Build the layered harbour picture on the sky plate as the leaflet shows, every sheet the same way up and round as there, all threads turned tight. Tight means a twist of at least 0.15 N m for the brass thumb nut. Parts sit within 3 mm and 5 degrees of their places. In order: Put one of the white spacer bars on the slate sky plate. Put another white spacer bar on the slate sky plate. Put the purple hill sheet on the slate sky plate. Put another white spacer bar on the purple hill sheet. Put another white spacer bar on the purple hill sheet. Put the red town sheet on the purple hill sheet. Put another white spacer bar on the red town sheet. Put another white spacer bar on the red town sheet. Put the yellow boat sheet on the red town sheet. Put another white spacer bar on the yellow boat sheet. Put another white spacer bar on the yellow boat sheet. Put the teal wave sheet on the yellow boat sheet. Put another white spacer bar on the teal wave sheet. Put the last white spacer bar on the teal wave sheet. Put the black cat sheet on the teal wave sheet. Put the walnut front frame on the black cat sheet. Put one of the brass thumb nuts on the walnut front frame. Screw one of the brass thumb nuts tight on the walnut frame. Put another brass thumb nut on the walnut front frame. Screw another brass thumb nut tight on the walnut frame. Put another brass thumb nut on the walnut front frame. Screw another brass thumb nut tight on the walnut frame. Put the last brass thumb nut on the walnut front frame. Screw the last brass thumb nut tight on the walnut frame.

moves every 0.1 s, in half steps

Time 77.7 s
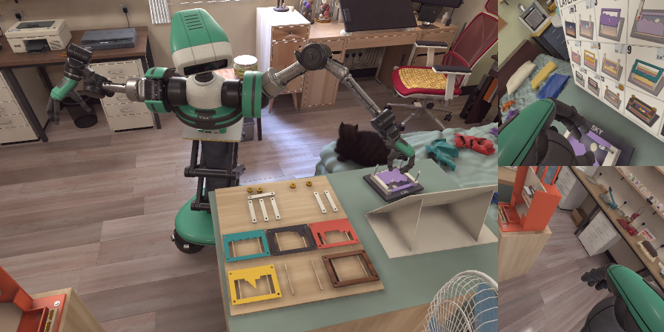C542 R335654497500600500429500430096t515488623i521606624m504606625r487607622l472604602e325662572 L638696469500600500402500520026t515474624i524433625m507433626r490460566l479460559e559612530

L456498473500522500500t500513500i500487500m500486500e504496526
L437498458500534500500t500509500e509500537
L416500446500544500500e515506545
L403500437500550500500e513506535
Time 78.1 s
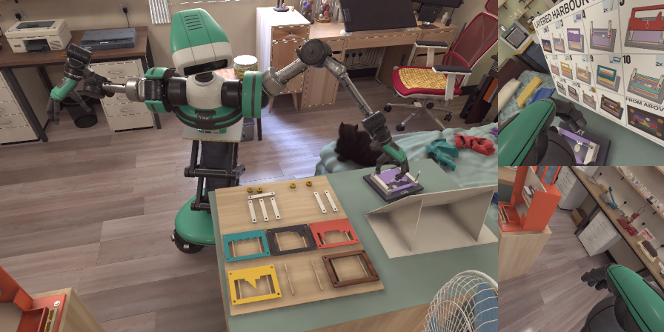C542 R335654497500600500429500430096t515488623i521606624m504606625r487607622l472604602e325662572 L628696463500600500407500537051t515486624i524420625m507419626r490460566l479460559e561612536

L399504433498554500500e507504520
L397512433498554500500
L397524435500554500500
L399534437500552502500
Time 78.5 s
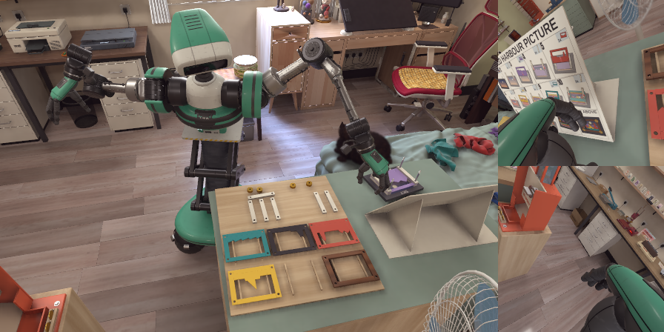C542 R334654497500600500429500430096t515488623i521606624m504606625r487607622l472604602e325662572 L604698447501600500431500572053t515487624i524420625m507419626r490460566l479460559e563613538

L405546439500550502500e520532476
L407554441498548502500e522538468
L410558442498548500500e523546464
L414556444498546500500e523552462
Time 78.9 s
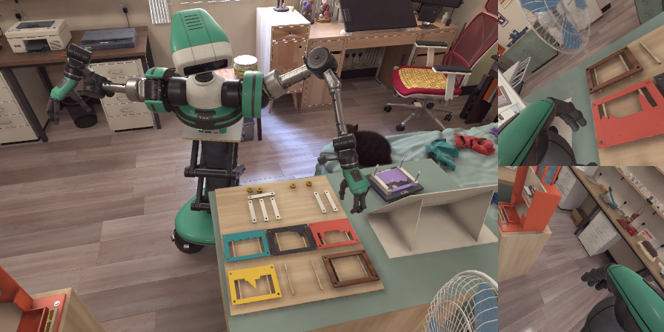C542 R335654497500600500429500430096t515488623i521606624m504606625r487607622l472604602e325662572 L584709435501600500461500592053t515487624i524420625m507419626r490460566l479460559e567621532

L428554453500538502500e519550465
L445548464498528502500e516546471
L468540480498518500500e509530479
L487532493
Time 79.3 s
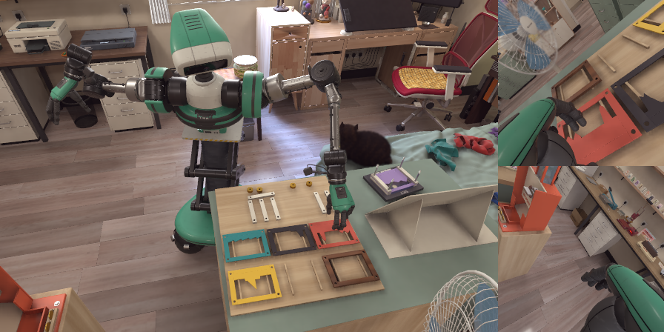C542 R335654497500600500429500430096t515488623i521606624m504606625r487607622l472604602e325662572 L572719427501600500482500598053t515487624i524420625m507419626r490460566l479460559e570630525

L498516500
L500506500
hold
hold
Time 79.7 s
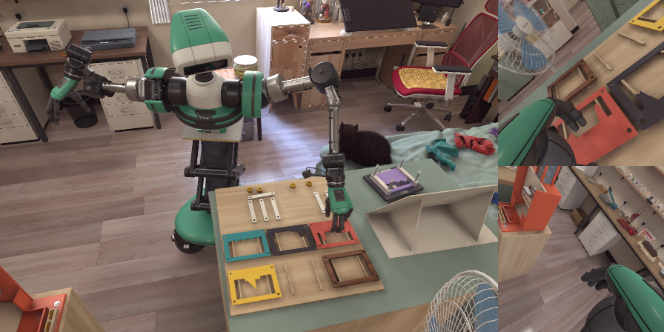C542 R335654497500600500429500430096t515488623i521606624m504606625r487607622l472604602e325662572 L571721427500600500483500598053t515487624i524420625m507419626r490460566l479460559e570630524

L502504500
L502510498
L502516498
L502516500
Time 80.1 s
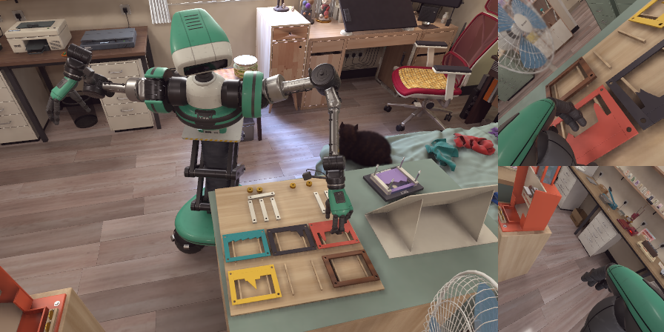C542 R335654497500600500429500430096t515488623i521606624m504606625r487607622l472604602e325662572 L572723426500600500483500598053t515487624i524420625m507419626r490460566l479460559e570631523

L500516500
L500512500
hold
hold
hold
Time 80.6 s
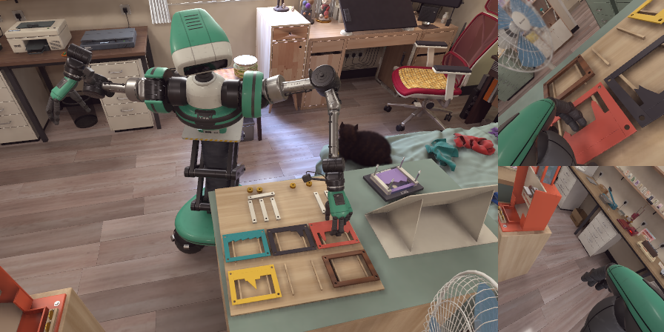C542 R335654497500600500429500430096t515488623i521606624m504606625r487607622l472604602e325662572 L572725426500600500483500598053t515487624i524420625m507419625r490460566l479460559e570632522

Lt500494500i500505500m500505500
hold
Lt500494500i500505500m500505500
Lt500496500i500505500m500505500
Lt500501500i499500500m500505500
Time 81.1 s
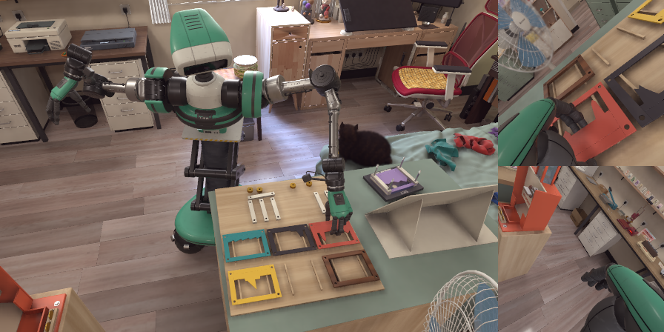C542 R335654497500600500429500430096t515488623i521606624m504606625r487607622l472604602e325662572 L572725426500600500483500598043t515483624i524425625m507424626r490460566l479460559e570632522

Lt500496500i499501500m500502500
Lt501491499i499503500m500502499r500500498l500500498
Lt501487498i500505499m500503498r500500497
Ll501500497
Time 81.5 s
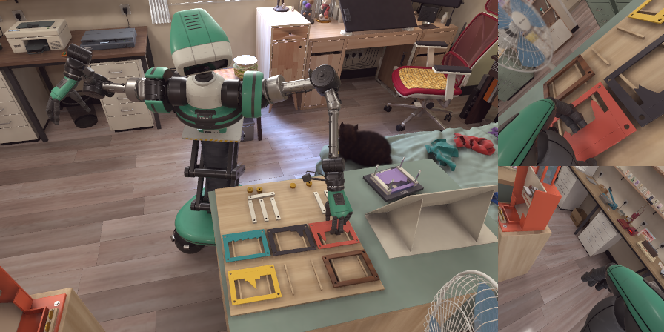C542 R335654497500600500429500430096t515488623i521606624m504606625r487607622l472604602e325662572 L572725426500600500483500598042t515481624i524425625m507424625r490460564l479460557e570632522

Lt501488498i500507499m499506499r500500497
Lr500500497l501499498
Ll500500498
Lm500506499r500500497l500500498
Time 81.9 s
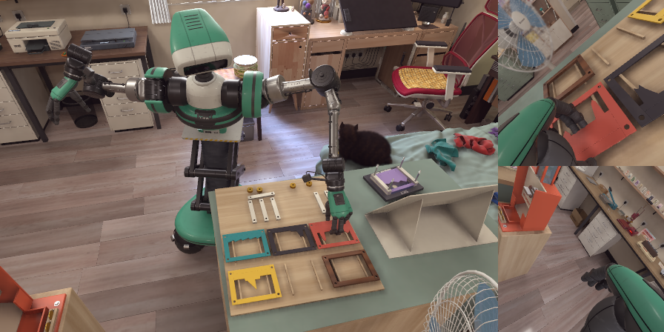C542 R335654497500600500429500430096t515488623i521606624m504606625r487607622l472604602e325662572 L572725426500600500483500598041t515481624i524425625m506425625r490460561l479460555e570632522

L500494500
L500482500i499506499r500499497l500499498
L504458506
L509430515e503476542
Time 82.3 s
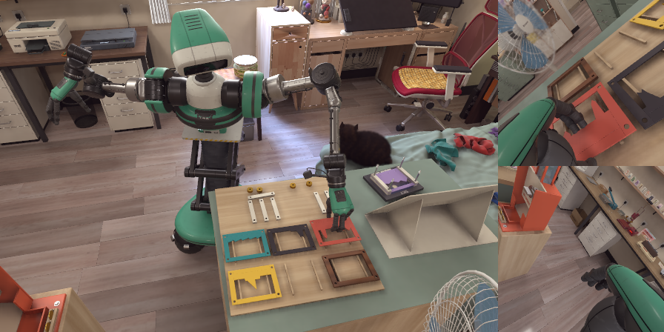C542 R335654497500600500429500430096t515488623i521606624m504606625r487607622l472604602e325662572 L573720427500600500482500598041t515481624i524425625m506425625r490459558l479459553e570631524

L523416538500498502500r500499498l500499498e502468562
L543418567500496502500e502464584
L560432588502494502500
L569446599502494500500r499498499
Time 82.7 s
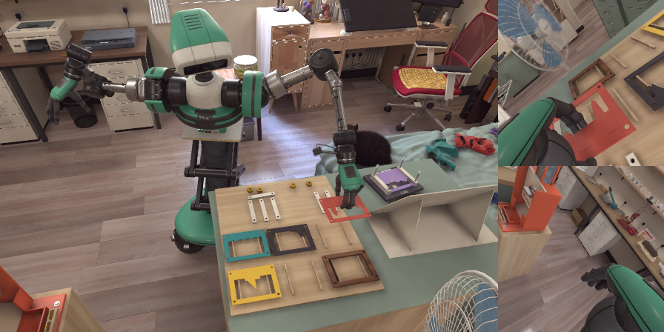C542 R334654497500600500429500430096t515488623i521606624m504606625r487607622l472604602e325662572 L580705439500600499480501598041t515481624i524425625m506425625r490459556l478458551e571624541

L573458601502494500500
L579462601502492500500
L585468596502492500500
L593474592502492500500
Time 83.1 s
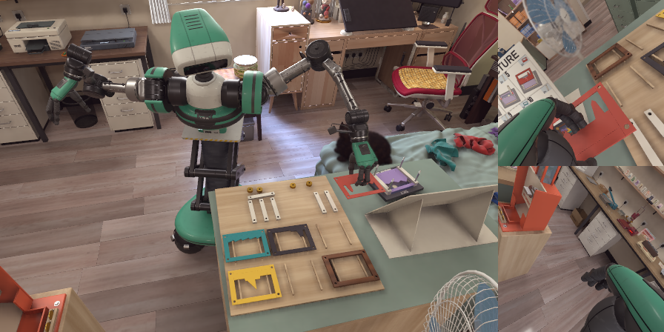C542 R335654497500600500429500430096t515488623i521606624m504606625r487607622l472604602e325662572 L597697459500600499474501597041t515481624i524425625m506425625r490457556l478458551e569623560

L600480585502494502500
L608484580502494502500
L613492572502494500500e508532524
L615496568500492498500e511532509
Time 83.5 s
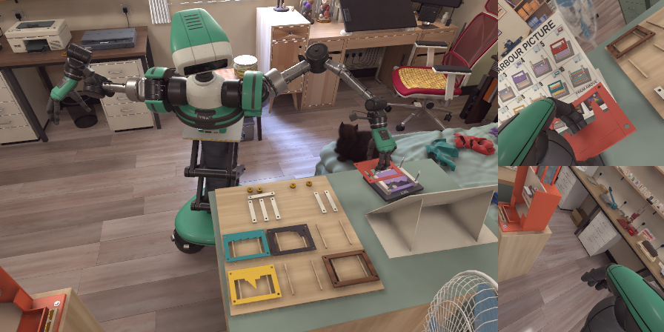C542 R335654497500600500429500430096t515488623i521606624m504606625r487607622l472604602e325662572 L622694478499600500469500595041t515481624i524425625m506425625r490457556l478458551e570630570

L613500562500492500500e516536497
L610500558502494500500
L596510549502494498500
L573524539
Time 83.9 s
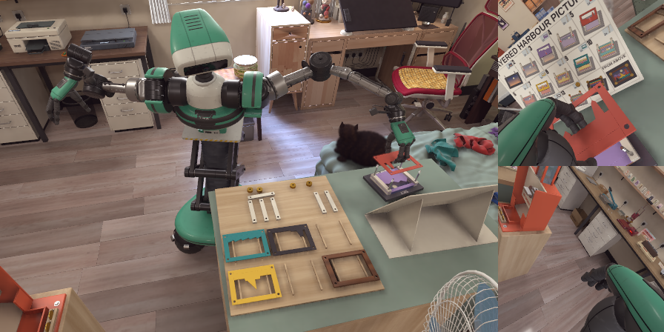C542 R335654497500600500429500430096t515488623i521606624m504606625r487607622l472604602e325662572 L643695490499600500465500594041t515481624i524425625m506425625r489457556l478458551e574638568

L546532523
L521534511
L504526504500498500500
hold
